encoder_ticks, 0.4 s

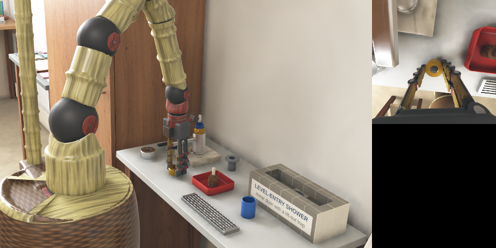R joints -24 27 15 117 0 21 -167, 465 190 30, 0 0 -100, 18 -98 0, 47. Torso joints 231. Base. Camera -379 -1190 810, 50 79 -36, 85 -53 3
1780,2352,2220,3379,2046,2285,154,47,231,0,0,2048

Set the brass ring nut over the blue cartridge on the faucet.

1773,2299,2184,3372,2047,2380,160,39,231,0,0,2048
